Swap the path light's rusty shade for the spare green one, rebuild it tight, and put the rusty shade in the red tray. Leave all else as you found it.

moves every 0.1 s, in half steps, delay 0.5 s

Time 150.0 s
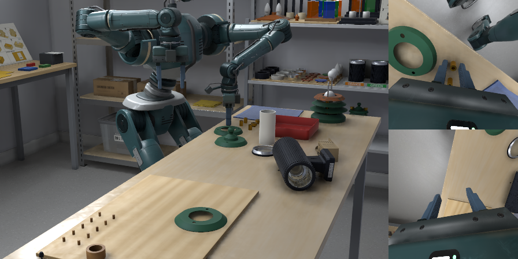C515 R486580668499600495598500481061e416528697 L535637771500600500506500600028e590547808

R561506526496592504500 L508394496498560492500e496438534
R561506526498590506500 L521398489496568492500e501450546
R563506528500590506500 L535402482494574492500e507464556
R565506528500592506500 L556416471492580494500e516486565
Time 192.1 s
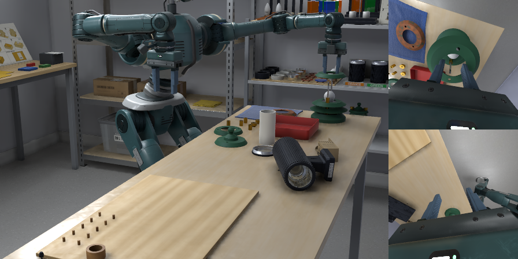C515 R476583665500600501419499559061e409534698 L642592796500600501592501461040e598544855

L500512498
L500512500
L500506500
hold
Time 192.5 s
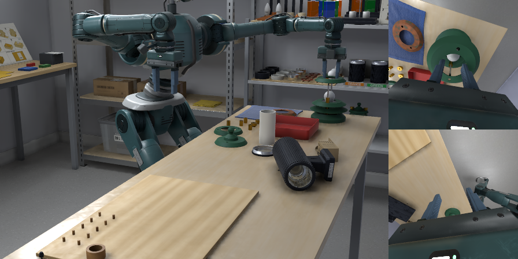C515 R476583665500600501419499559061e409534698 L642598796500600502592501461040e598545855

hold
L498506498500496500500
L498512496500492500500
L498516496
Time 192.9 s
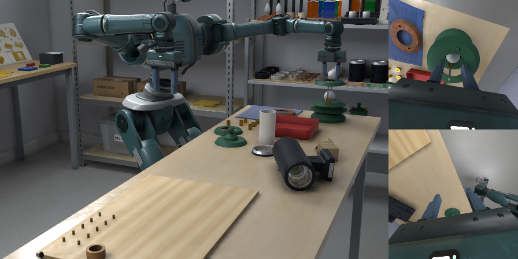C515 R476583665500600501419499559061e409534698 L642600796500600501592501461040e598546855

L500516498
L500510502498506500500
L502510506500512500500
L504512506500504502500
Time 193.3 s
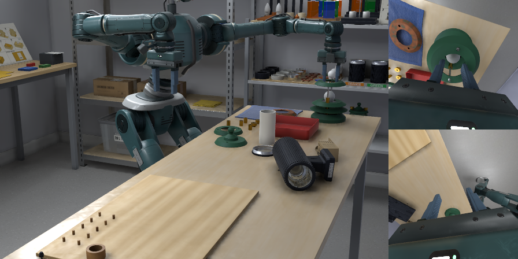C515 R476583665500600501419500559061e409534698 L642601796500600501593501463040e598546855

L506512508500492502500
L505512510502498500500
L504504508502508500500
L502502504502504500500
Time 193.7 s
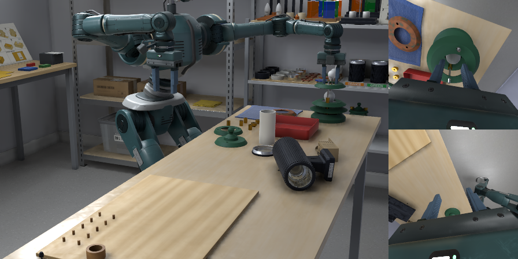C515 R476583665500600500419500559061e409534698 L642602795501600501592500462039e598547855

L500502500502496498500
hold
L500500500500500500500
hold
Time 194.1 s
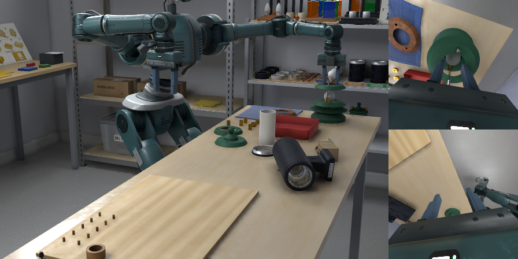C515 R476583665500600501419499559061e409534698 L642604796500600501592501461039e598548856

hold
L500520500
L500536500
L500534500
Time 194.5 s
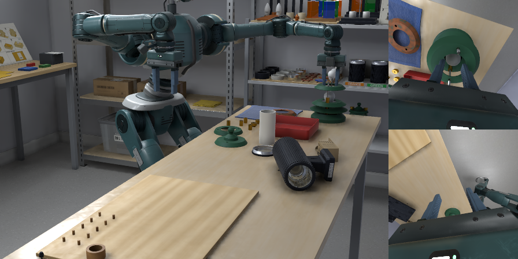C515 R476583665500600501419499559061e409534698 L642604796500600501592500462039e598548856

L500520500
hold
hold
hold
L500498500500500500496
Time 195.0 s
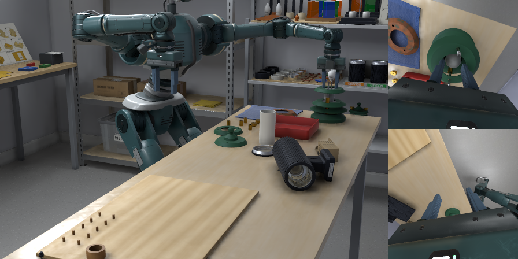C515 R476583665500600501419499559061e409534698 L642610796500600501592500461039e598550855

L500496500
L500496500
L500492500
L500474500
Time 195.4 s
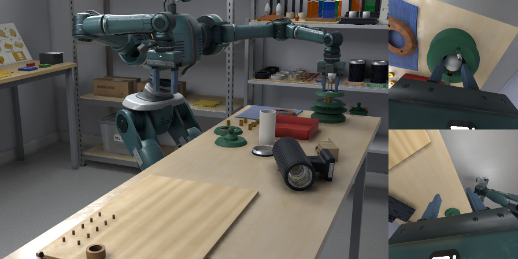C515 R476583665500600501419499559061e409534698 L642611796500600501592500461039e598550855

L498450500e498478502
L488426497e496466504
L474418495500502500500
L443446487500504500500
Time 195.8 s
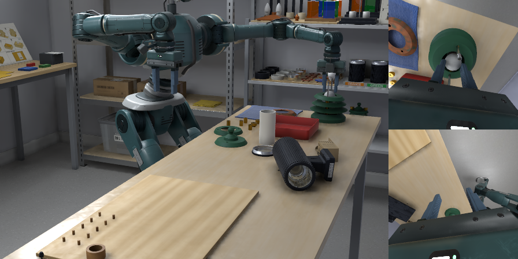C515 R476583665500600501419499559061e409534698 L642610796500600501592500461035e598550855

L411482481
L397500480502504500500
L395500478
L395502476500504502500e498492504
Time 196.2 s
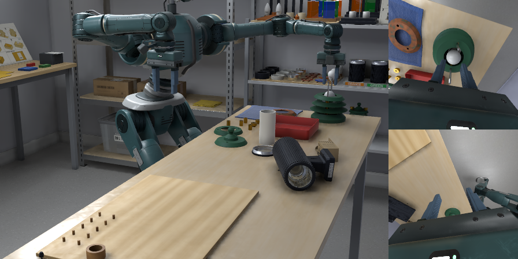C515 R476583665500600501419499559061e409534698 L639595795500600501592500461035e598544856

L395502478e498486498
L395502478500504502500e501492488
L395502476e503496478
L395502476502504502500e504492470
